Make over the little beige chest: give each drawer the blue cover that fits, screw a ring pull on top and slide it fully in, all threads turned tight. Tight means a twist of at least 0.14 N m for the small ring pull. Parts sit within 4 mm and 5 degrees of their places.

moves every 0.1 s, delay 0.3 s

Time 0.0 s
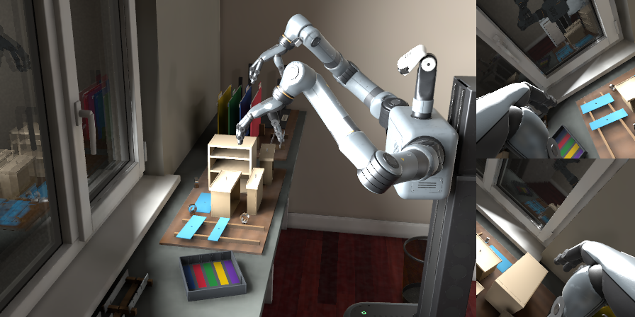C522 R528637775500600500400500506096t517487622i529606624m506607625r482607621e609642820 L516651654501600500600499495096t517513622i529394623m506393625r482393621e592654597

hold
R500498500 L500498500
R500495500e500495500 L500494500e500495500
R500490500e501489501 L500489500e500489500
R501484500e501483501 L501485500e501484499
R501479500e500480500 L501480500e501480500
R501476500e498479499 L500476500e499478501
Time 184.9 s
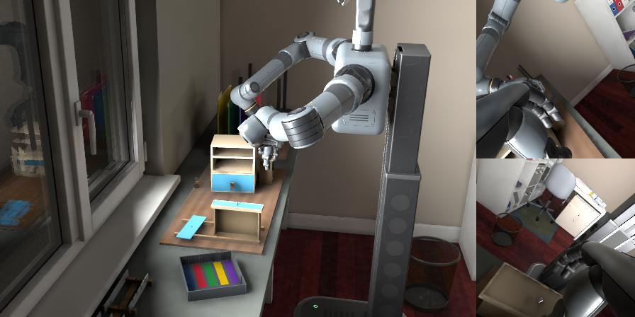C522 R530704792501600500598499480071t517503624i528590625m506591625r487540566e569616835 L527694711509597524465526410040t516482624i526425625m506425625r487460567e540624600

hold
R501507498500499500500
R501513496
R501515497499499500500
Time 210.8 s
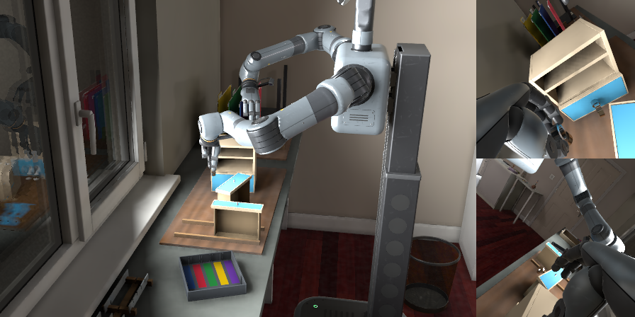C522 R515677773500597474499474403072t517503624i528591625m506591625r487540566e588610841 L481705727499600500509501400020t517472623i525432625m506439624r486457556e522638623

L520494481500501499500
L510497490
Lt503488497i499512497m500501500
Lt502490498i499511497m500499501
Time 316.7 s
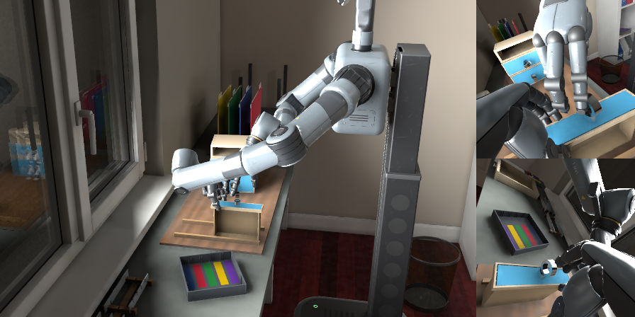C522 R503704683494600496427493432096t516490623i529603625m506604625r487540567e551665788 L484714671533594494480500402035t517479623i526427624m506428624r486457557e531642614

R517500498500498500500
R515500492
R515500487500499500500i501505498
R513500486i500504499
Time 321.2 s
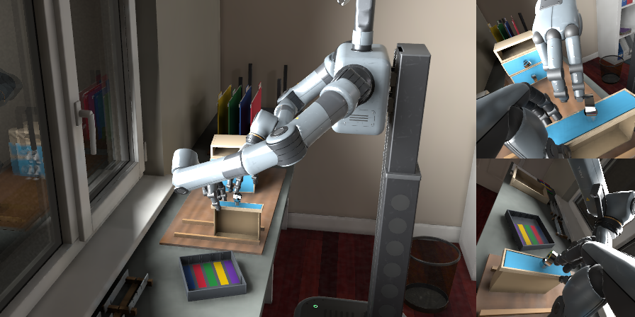C522 R507704688495600495435493425096t516490623i529601625m506604624r487540567e553665794 L484714671533594493480500402035t517479623i526428624m506428624r486457557e531642614

R510500484
R506501482
R497500482
R489500486
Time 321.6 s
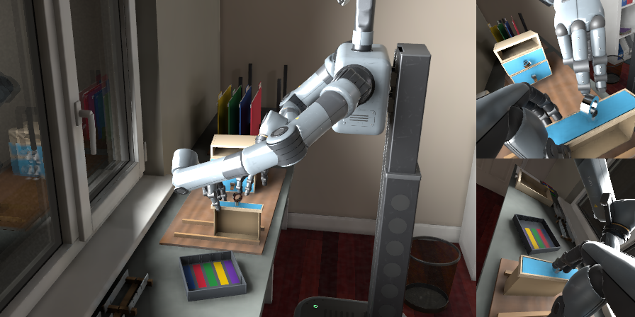C522 R514704683495600495435493425096t516490623i529601625m506604625r487540567e554667790 L484714671533594493480500402035t517479623i526428624m506428624r486457557e531642614

R483500493
R481500501m500503500e492492499
R481500508
R483500513
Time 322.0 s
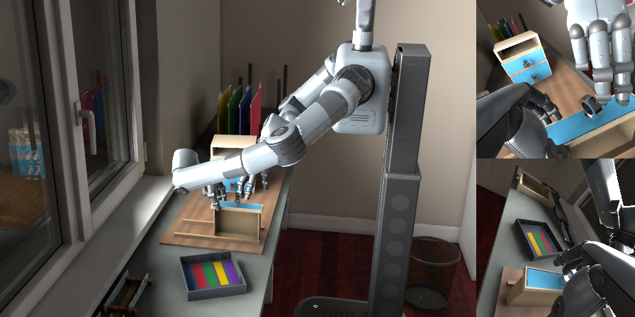C522 R512705676495600495435493424096t516490623i529603624m506602625r487540567e551667784 L484714671533594494480500402035t516479623i526428624m506428624r486457557e531642614

R486500516
R489500517m500499500
R497501518m500499500
R505501517m500499500
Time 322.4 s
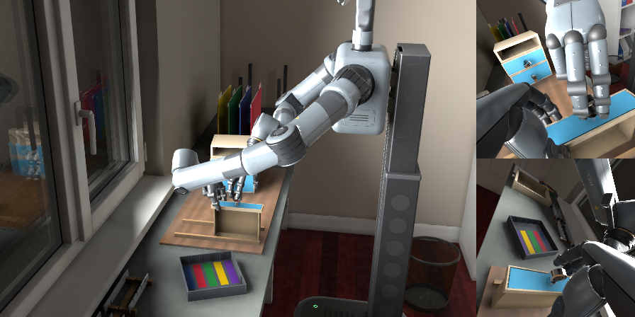C522 R504705680495600495435493424096t516490623i529603624m506606625r487540567e550664787 L484714671533594493480500402035t516479623i526428624m506428624r486457557e531642614

R513501512m500499500
R518500505i500496501
R519500497
R517500490i500498501
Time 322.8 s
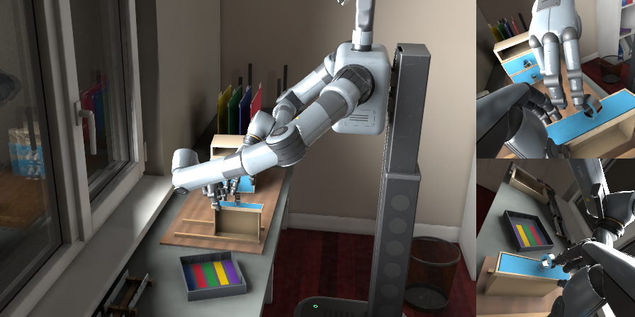C522 R503704686495600495435493424096t516490623i529606623m506605625r487540567e551664792 L484714672533594493480500402035t517479623i526428624m506428624r486457557e531642614

R516500486
R514500485i500501500
R508500484
R501500481
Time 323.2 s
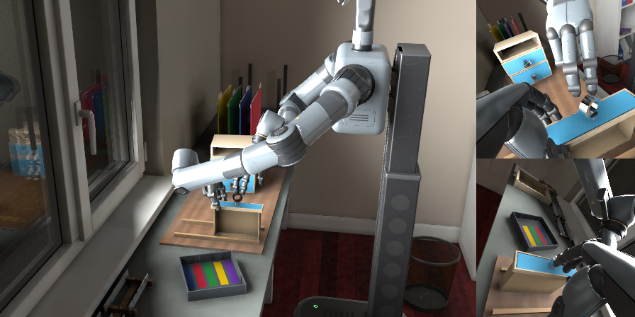C522 R512705685495600495435493425096t516490623i529602625m506604625r487540567e554667791 L484714671533594493480500402035t517479623i526428624m506428624r486457557e531642614

R492500484i500501500
R485500489
R482500498m500503499
R481500506e493493504
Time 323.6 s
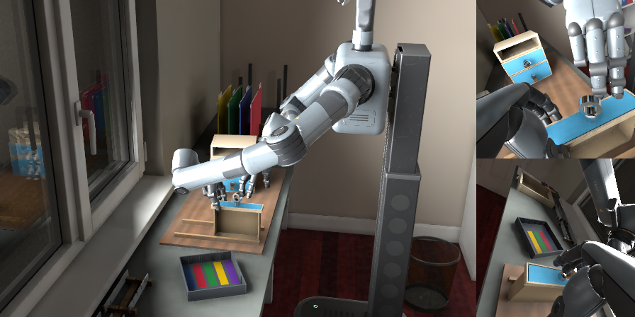C522 R514705678495600495435493424096t516490623i529603625m506602625r487540567e553668785 L485714671533594493480500402035t516479623i526428624m506428624r486457557e531642614

R482501511
R483500514
R488500516
R493500518m500499501
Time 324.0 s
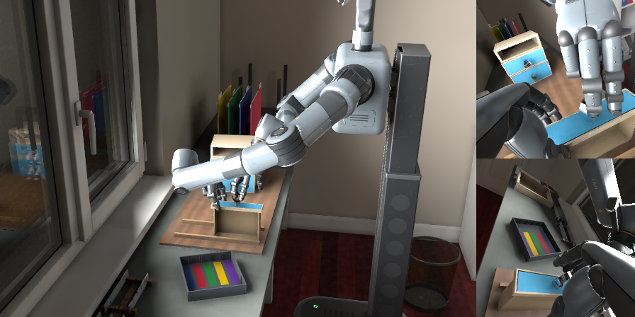C522 R508705677495600495435493424096t516490623i529602625m506605624r487540567e550666784 L484714671533594494480500402035t516479623i526428624m506428624r486457557e531642614

R501501519
R509502516
R516501509m500499500
R519500501
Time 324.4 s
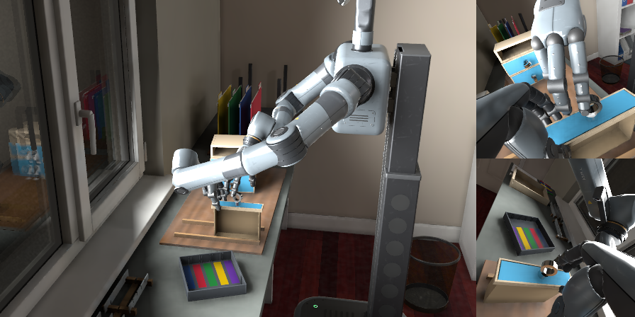C522 R502704685495600495435493424096t516490623i529605624m506605624r487540567e551664791 L485714672533594494481500402035t517479623i526427624m506428624r486457557e531642614

R519500494
R517500489
R515500486
R512500484
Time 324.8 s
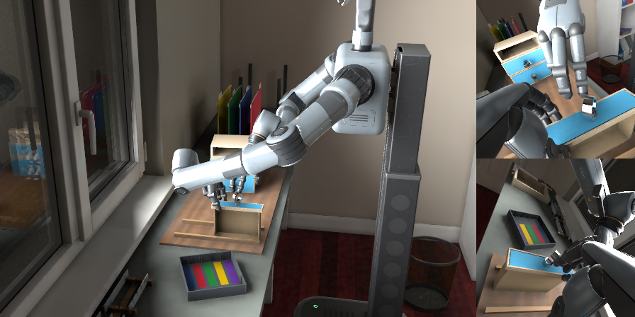C522 R509705688495600495435493425096t516490623i529602625m506604625r487540567e555666794 L485714671533594494481500402035t517479623i526427624m506428624r486457557e531642614

R506500483
R500500481
R491500484
R485500489m500502500e490493489
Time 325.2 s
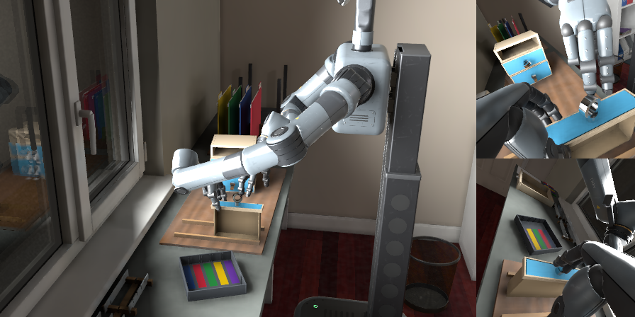C522 R515705681495600495435493424096t516490623i529602625m506603625r487540567e554668788 L485714671533594494480500402035t517479623i526428624m506428624r486457557e531642614

R481500497m500503499
R481500505
R482501511
R483500513
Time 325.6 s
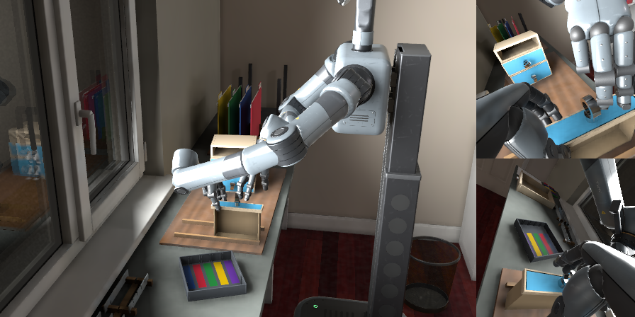C522 R512705675495600495435493424096t516490623i529602625m506603625r487540567e552667783 L485714671533594494480500402035t516479623i526428624m506428624r486457557e531642614

R486500515m500499501
R490500516m500499501
R494501511m500499501
Rm500499500
